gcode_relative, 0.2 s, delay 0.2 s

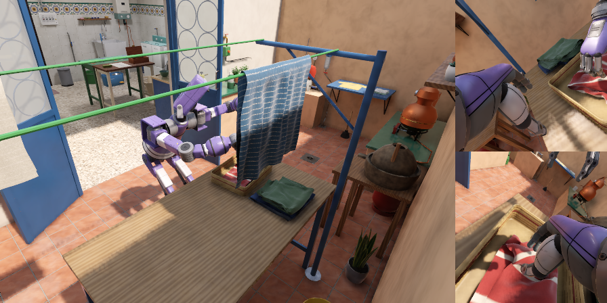R 562 129 84, 0 0 -100, -10 100 0, 36, tips 15 21 124, 21 72 125, 4 72 126, -13 73 122. L 513 353 202, 26 -5 -97, -95 17 -26, 80, tips 15 1 125, 21 -94 126, 4 -94 126, -13 -94 122. Base. Camera 1448 -1046 995, -56 66 -50, 75 66 4

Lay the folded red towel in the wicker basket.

T1 G91 G1 X-1.4 Y0.9 Z-12.1 A0.0 B0.0 C0.0 S36.1
T2 G91 G1 X0.0 Y0.0 Z0.0 A0.0 B0.0 C0.0 S79.5
